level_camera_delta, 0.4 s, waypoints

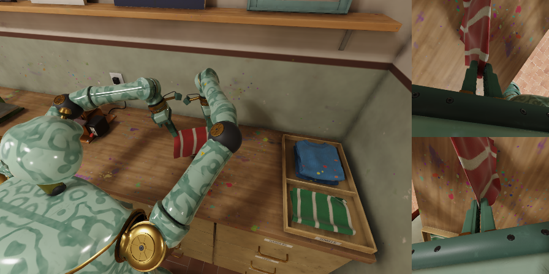R 10 537 630, 4 99 -13, -17 14 98, 4. L -137 533 599, 36 93 -9, 12 -14 -98, 12. Base. Camera 738, -1 68 73, 100 1 0

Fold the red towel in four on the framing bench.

R525491482496491498502 L524490469496492499494 B500500500
